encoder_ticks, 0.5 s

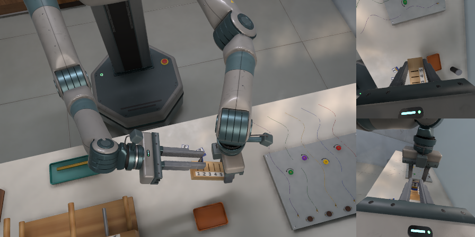R joints 60 -7 -14 55 69 -76 115, 808 146 200, 16 92 -35, 98 -12 13, 23. L joints 80 16 -57 49 -123 98 -73, 836 224 124, 13 3 -99, 98 -13 13, 49. Torso joints 655. Camera 1028 43 974, -42 9 -90, 24 97 -1
2727,1971,1889,2679,2833,1184,3356,23,2954,2232,1401,2602,644,3168,1222,49,655

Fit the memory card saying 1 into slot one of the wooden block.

2723,1974,1891,2674,2836,1185,3345,2,2954,2233,1401,2602,645,3168,1222,39,655
